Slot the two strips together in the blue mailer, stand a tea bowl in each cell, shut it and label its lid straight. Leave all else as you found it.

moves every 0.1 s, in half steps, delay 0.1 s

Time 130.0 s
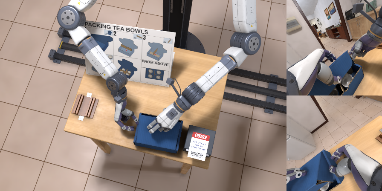C571 R473850336569558455428546449021t515529624i524565626m506565625r490540566l478539560e414782433 L498837335458591493559533573059t514491624i524416625m507416625r490461566l479461560e594804410

R507476543496510526500t496501500 L501494494515498497500t499495501r500499500
R514474548495512530500t504498501 L501494496
R514474546495514530500t506498501
R521478535494512525500t506498501e514522501
R525484524495510521500e524526493 L500500500t500497499i500502500m499502500r500500499
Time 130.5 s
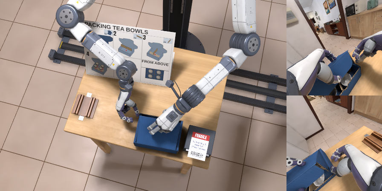C571 R474845346551569448416528455020t512530624i524565626m506565625r490540566l478539560e413783435 L498836334460591501559525577058t515490625i524416625m507416625r490460567l479461560e592802408

R533492509496508518500e533524483 Lt501494499i500504500m499504500r500500497l500500498
R533496501497506514500e534514475
R523500497498504508500 Lt500493500i500504500m500503500r500500497l501500497
Lt499495500r500500497
Lt499497500i500503500m500501500r500500497l500500497
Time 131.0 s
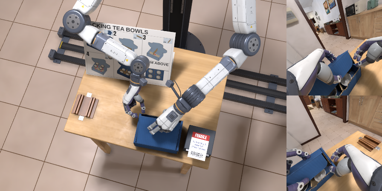C571 R480843348538573443410515459021t515529624i524565626m506565625r490540566l478539560e419787432 L498836334460591501559525577055t516489625i524418626m506419625r490460564l479461558e592802408

R500500500 Li500502500r500499498l500499498
Lt499498500l500499499
Lt498499500r499499501l500499501
Li500501500m501500500l500500502
Lr500500502
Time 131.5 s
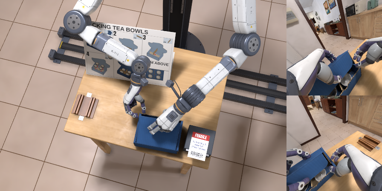C571 R480843348538573443410515460021t515529624i524565626m506565625r490540566l478539560e419787432 L498836334459591501559525577056t516490625i524418626m506419625r490459562l479460556e592802408

Lt499499500
Lr500500502l500501501
hold
Ll500500501
hold
R499504494
R499508485
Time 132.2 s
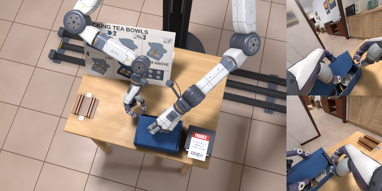C571 R480843348538573443410515459021t515529624i524565626m506565625r490540566l478539560e419787432 L498836334459591501559525577057t516490625i524417626m507419625r490459564l478461558e592802408

R499512479 Lm499500500
R499514479
R496512481
R495510485
R492506490
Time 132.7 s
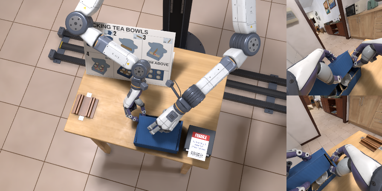C571 R480845344538573443410515459021t515529624i524565626m506565625r490540566l478539560e421788431 L498836334460591501559525577057t516490625i524417626m506419625r490459564l478461558e592802408

R491504496
R490500500
R494500501
Lt498498500
Rt500503499 Lt498497500r500500499
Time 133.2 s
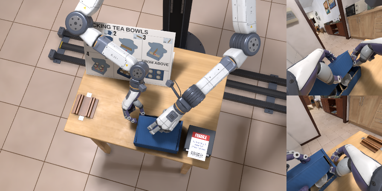C571 R478846343538573443410515459023t515527625i524565626m506565625r490540566l478539560e421788431 L498836334459591501559525577057t516490625i524417626m506419625r490459564l478461558e592802408

Ll501500499
Rt500504499e499490494
Re498472483
Rt500504499e496454470
Rt500504499e498442465
Rt500504499e502440464
Rt500504499e506440464 Lm500501500
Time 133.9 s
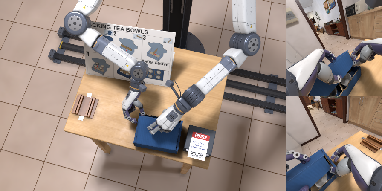C571 R478846343538573443410515460022t515528624i524565626m506565625r490540566l478539560e421778425 L498836334459591501559525577057t516490625i524417626m506418625r490459563l479461557e592802408

Re510440465
R498500500t499504499e513446468
Re509462479 Lt498499500
Rt499505500
Ll500500501
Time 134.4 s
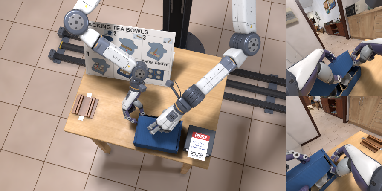C571 R478846343538573443410515459022t515528624i524565626m506565625r490540566l478539560e423769419 L498836334459591501559525577057t516489625i524417626m506418625r490459563l479461557e592802408

Lt498497500i500503500
Rt500505499 Lt498495500m500502500l500500499
Lt497495499r500500498
R498502500 L500504498t497496499l500499498
R496506501 L500508498496500501500t497498499
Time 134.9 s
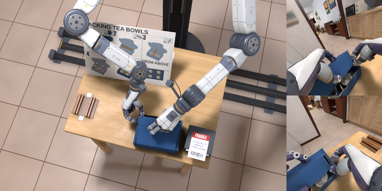C571 R478846343538573443410515460021t515529625i524565626m506565625r490540566l478539560e423768419 L498836334459591501559525577056t516488625i524417626m506418625r490459562l479461556e592802408

R496508501t500504498e496518509 L500510500492498500500t498499500m500501500
R498510502t499504498e495522511 L500512502489498502500l501500500
R498510502e495524513 L500512502492500500500t498499500i500502500r500500501l501501501
R498510502e497524512 L502512502494500501500t498499500
R498510502e497522512 L502512502494500501500r500500502l500501502
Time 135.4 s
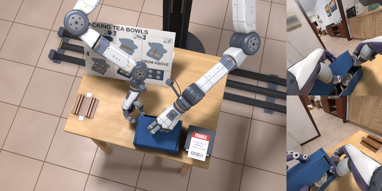C571 R478847343538573443410515459021t516529624i524565626m506565625r490540566l478539560e422771420 L498837334458591495558530576056t516489625i524418626m506419625r490459562l479460556e593804410

R498510502e498520510 L501512504491500502500
R498510502e498520510 L501510504t498499500i499501500
R498510502t498503500e497522512 L502510502494500501500r500501501
R498508502e495516511 L500508502494500501500
Re498512508 Lt498499500
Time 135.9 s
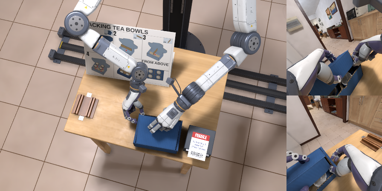C571 R478849344538573443410515460021t516529624i524565626m506565625r490540566l478539560e422776423 L499839335458590490557535574056t516490625i524417626m506419626r490459564l479461558e594806412

L500506500r500500501
Rt498504499
R496502499
Ll500500501
R500498502
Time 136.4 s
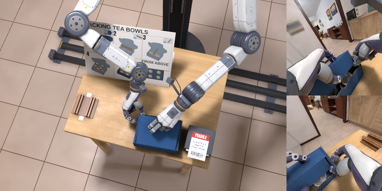C571 R478849344538573443410515459021t515529625i524565626m506565625r490540566l478539560e422777423 L499839335457590489557536573057t516490625i524417626m506419626r490460564l479461558e594806413

R503492505e497508505
R506486512e491516514
R503484521t499503499e484522523
R490480524e476520532
R476480523t501500500e468516540
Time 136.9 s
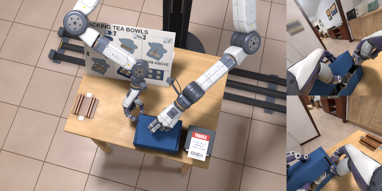C571 R479847346538573443410515460018t513532624i524565626m506565625r490540566l478539560e420779426 L499839335457590489557536573057t516490625i524417626m506419626r490460564l478461559e595806413

R460480513501498496500t501498501e461510546
R452482503502496492500t501497501e456506549
R445488479504488480500e454498549
R444496457508482467500t501499500e456484541
R440498439510478457500
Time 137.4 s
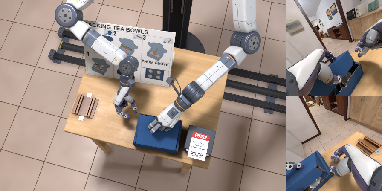C571 R469843347546571447413523456021t514529625i524565626m506565625r490540566l478539560e411782436 L499840335457590489557536573057t516490625i524417626m506419626r490460565l478461559e594806413

R443498436511476453500
R458494451506482464500
R480494473
R495498493
hold
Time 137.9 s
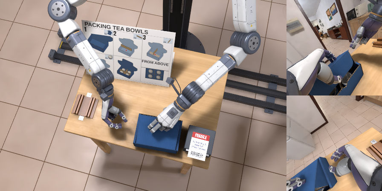C571 R460842337570558458429547447021t515529624i524565626m506565625r490540566l478539560e406776438 L499840335457590489557536574057t516490625i524417626m506419625r490460565l478461559e595806413

hold
L498504500498500500500
L500508502494500501500
L499512504487500503500
L499514506485500503500
L500514508483500502500
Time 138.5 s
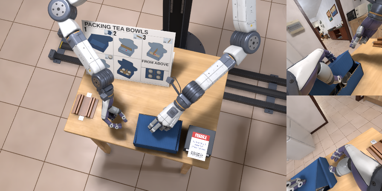C571 R461841337569559458429547447021t515529624i524565626m506565625r490540566l478539560e406776438 L499840336457589486557539572057t516490625i524417626m506419625r490460565l478461559e595807414

L500512510483500504500
L500510510485500503500
hold
hold
L498500500500500502500
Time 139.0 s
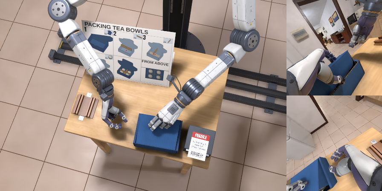C571 R461842337569559458429547447021t515529624i524565626m506565625r490540566l478539560e406776438 L499843337455586475556548567057t516490625i524417626m506419626r490459565l478461559e596812419

hold
hold
L500498500517500496500
L500494502537500492500
L500492502549500491500
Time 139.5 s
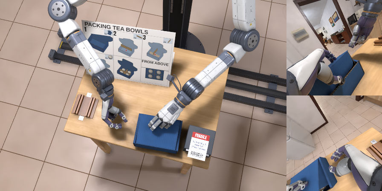C571 R461841337569559458429547447021t515529624i524565626m506565625r490540566l478539560e406776438 L499843337455587478556547569058t516491625i524417626m506419626r490459565l478461559e596811419

L499498504549500491500t499495500m500502500l501500499
L500500502534500493500t500493499i500504499m500504499r500500498l501499498
L500502502r500500497
Lt500503500i500498500m501500500r500500502l500500502
Lt500505500r500500502l500500502
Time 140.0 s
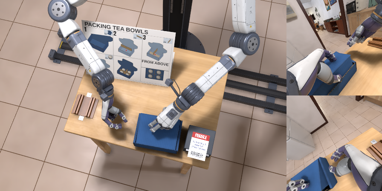C571 R461842337569559458429547447021t515529624i524565626m506565625r490540566l478539560e406776438 L499841339460592505557521579052t515485624i523421625m506416625r490459563l479460557e593805411

hold
Lt500502500r500500501l500500501
Lm500501500
L500504502504500499500
L501506504509500498500m500502500
L501510506513500497500
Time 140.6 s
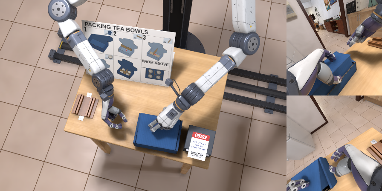C571 R461842337569559458429547447021t515529624i524565626m506565625r490540566l478539560e406776438 L499841339460592505557520579059t515490624i524417625m507415625r490460566l479461560e593805411

L501514506515502495500
L499514506517502496500
L499514506513502497500m499504500
L499512506511500498500m499505500
L501514504508500500500
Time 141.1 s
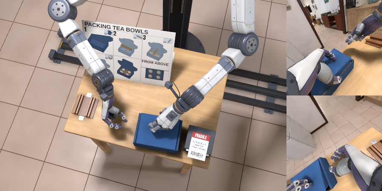C571 R461842337569559458429547447021t515529624i524565626m506565625r490540566l478539560e406776438 L499844341463591516558510581059t515490624i524417625m506415625r490460566l478461560e591803409

L502514502506500499500
L502516502507500497500m500504500
L502516502507500497500
L502514502507500497500
L502510502504500499500
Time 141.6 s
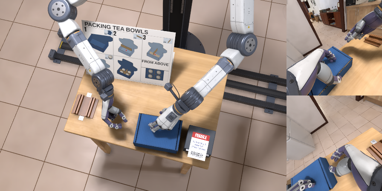C571 R461842337569559458429547447021t515529624i524565626m506565625r490540566l478539560e406776438 L499847342463591521558505581058t515490624i524417625m506417625r490460566l478461560e589803409

hold
hold
R500496500t500501500i500498500 L500500500t500498500i500501500m500504500
R500472500t500505500i500494500m500496500 L500480500t500495500i500505500m500506500
R500442498 L500454500t500495500m500505500
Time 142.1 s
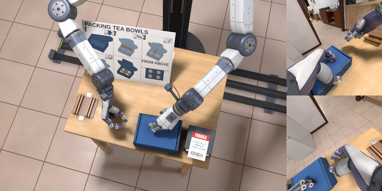C571 R461841337569559458429547447020t515530624i524564626m506565625r490540566l478539560e406776438 L499847342464590522559503581056t515489624i524418625m507419625r490460566l478461560e589803409

R500410498t500505500i500494500m500496500 L500422498t500495500i500505500m500504500
R502400500t500504500i500494500m500495500e481452502 L500406500t500496500i500504500
R502426500t500504500i500494500 L500394500t500499500i500501500m500501500
R502464500t500504500i500494500m500495500 L500396500t500495500i500503500m500503500r500500499l500500499
Rt500505500i500495499m500495500 L500428498t500498500i500501500m500501500r499500500l501500500
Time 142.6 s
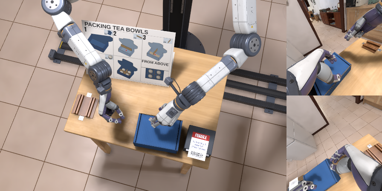C571 R461823337569559458429546447004t515537624i524554626m506558625r490540566l478539560e403767439 L499828342464591522558504581044t515484624i524424625m506425625r490460566l478461560e592799406

Rt500505500m500495500 Lt500496500i500503500m500502500r500500499l500500499
Rt500505500m500495500 Lt500501500i500499500m500499500r500500501l501500500
Rt500504499i499498500m500499500 Lt500501500i500499500
Rt501507497i499496499m500498498r500500498l501501498 Lt500501500i500499500
Rt500504498i499497499m500499499r500500497 B500503497
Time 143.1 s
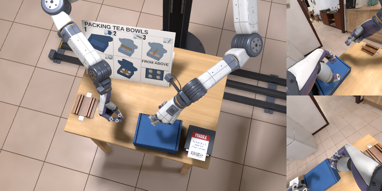C571 R461823337569559458429547447000t515542625i524551626m506552625r490540566l478539559e402767439 L499821342464591522558503581042t515482624i524425625m506425625r490460566l479461559e592796404

Rr500500497l501500497 B502510488
Rr500500497l500500498 B504521475
Rr500501498l500500498 B504533460
L504500499 B505545448
Rr500501499 B505554438
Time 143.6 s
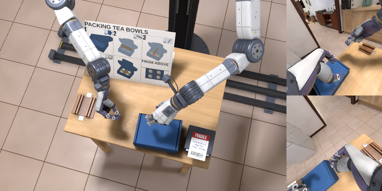C571 R457823340566558453425547453000t515542624i524551625m506552625r490540561l479540556e406767446 L496822342466591525565503576042t515482624i524425625m506425625r490460566l479461559e594796398

B503562430
B500565425
R500500500 B496568422
B492569421
B489566424
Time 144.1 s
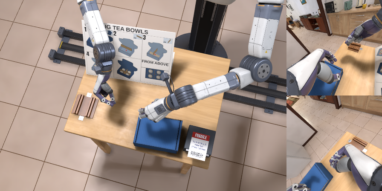C571 R452823357551559437415547474000t515542624i524551625m506552625r490541561l479540555e428767470 L490822349474591533582503557042t515482624i524425625m506425625r490460566l479461559e598796378

B487559430
B485551437
B485543446
B488533459
B491522473
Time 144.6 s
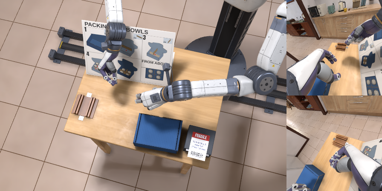C571 R454823380535559427412546494000t515542624i524551625m506552625r490541561l479540555e458767496 L489821363482590538593503536042t515482624i524425625m506425625r490460566l479461559e600796365

B495510486
hold
hold
hold
hold
